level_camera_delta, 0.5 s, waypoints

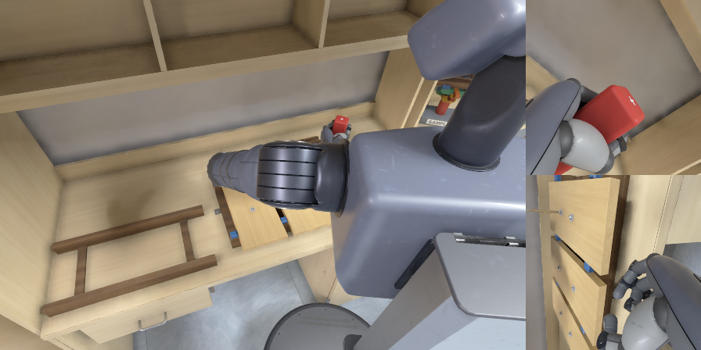R 273 769 490, -91 -12 40, 22 68 70, 10, tips 18 29 106, 18 65 108, 6 43 74, -10 40 66, -22 39 59. L 286 615 813, 78 1 63, 63 2 -78, 0, tips 21 -41 119, 22 -58 123, 4 -54 121, -12 -58 121, -27 -70 109. Base. Camera 1624, 0 72 69, 100 -1 0

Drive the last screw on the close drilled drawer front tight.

R500500501500500500499t500500500i500500500m500500500r500500500l501500500 L499510500499500499501t499477489i498515495l500503500
